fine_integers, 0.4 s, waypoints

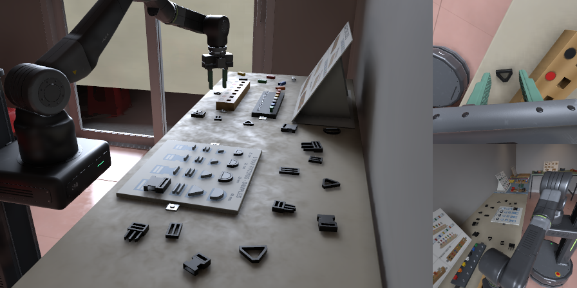R 366 628 33, 0 0 -100, 83 56 0, 44. Base. Camera 737 -823 457, -23 88 -41, 97 25 0
36628,62848,3252,14722,27701,13,4426,0,0,0

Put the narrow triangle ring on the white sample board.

36466,62744,1808,14579,27789,-22,4426,5,1,-1
